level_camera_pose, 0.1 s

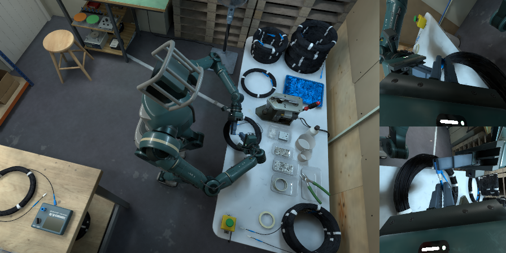R 303 1229 554, -26 53 81, 10 -82 56, 5. L 254 1222 565, -12 46 -88, -20 86 47, 9. Base. Camera 2053, 0 90 44, 100 0 0
R576807389474553581510418556005 L563805391488546412480586547009 B500500500

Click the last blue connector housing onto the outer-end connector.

R576807389474552581510418556000 L563806391493547412486587548000
